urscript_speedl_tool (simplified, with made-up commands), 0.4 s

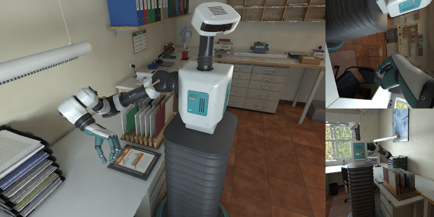R -213 482 466, 9 82 -57, 99 0 16, 14, tips 15 33 124, 21 61 126, 4 61 125, -13 61 122, -28 63 109. Base. Camera 864, -2 51 86, 100 4 0

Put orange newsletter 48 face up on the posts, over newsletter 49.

speedl(in_tool([0.000, -0.001, 0.001, 0.00, 0.00, 0.00]), a=5)
rq_move(218)
set_thumb([0.000, 0.000, 0.000])
set_index([0.000, 0.000, 0.000])
set_middle([0.000, 0.000, 0.000])
set_ring([0.000, 0.000, 0.000])
set_little([0.000, 0.000, 0.000])
set_base([-0.271, 0.046, -0.302])
